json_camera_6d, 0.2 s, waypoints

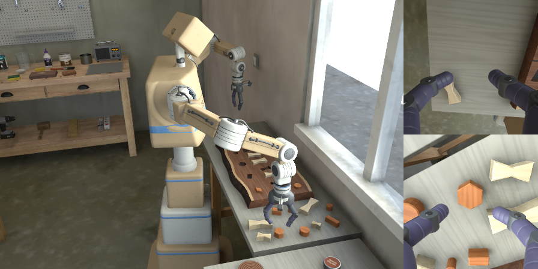R 292 329 1407, 4 89 45, -96 -9 26, 50, tips 0 -34 146, 0 33 147. L 205 -164 2159, 4 89 45, 34 41 -85, 40, tips 0 29 146, 0 -28 147. Base. Camera 996, -4 -89 -45
{"right": {"position": [0.292, 0.329, 1.407], "rotation": [-0.273, 0.443, -0.854, -0.961, -0.091, 0.260], "gripper": 0.050, "thumb": [0.000, -0.034, 0.146], "index": [0.000, 0.033, 0.147]}, "left": {"position": [0.205, -0.164, 2.159], "rotation": [0.939, -0.184, 0.290, 0.341, 0.409, -0.847], "gripper": 0.040, "thumb": [0.000, 0.029, 0.146], "index": [0.000, -0.028, 0.147]}, "base": [0.000, 0.000, 0.000]}

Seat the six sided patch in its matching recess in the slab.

{"right": {"position": [0.291, 0.342, 1.407], "rotation": [-0.240, 0.446, -0.862, -0.970, -0.077, 0.230], "gripper": 0.051, "thumb": [0.000, -0.034, 0.146], "index": [0.000, 0.033, 0.146]}, "left": {"position": [0.204, -0.164, 2.160], "rotation": [0.939, -0.184, 0.290, 0.341, 0.407, -0.847], "gripper": 0.040, "thumb": [0.000, 0.028, 0.146], "index": [0.000, -0.028, 0.147]}, "base": [0.000, 0.000, 0.000]}
